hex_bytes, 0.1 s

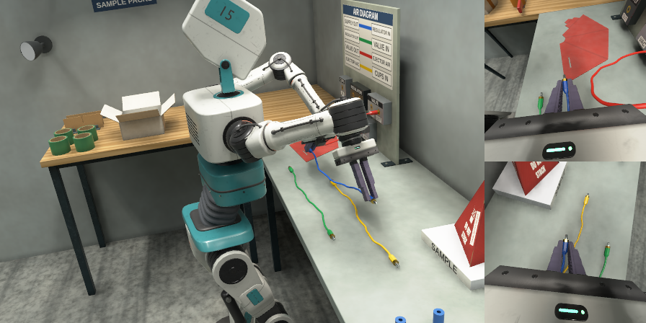R 307 707 1271, 19 85 -48, -95 4 -31, 13. L 182 717 1733, -16 68 72, 98 0 22, 13. Base. Camera 795, -5 39 92, 99 12 0

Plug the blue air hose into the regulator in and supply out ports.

79878F7038B079F7ADFF588E83787376E8198A3FF4800800800
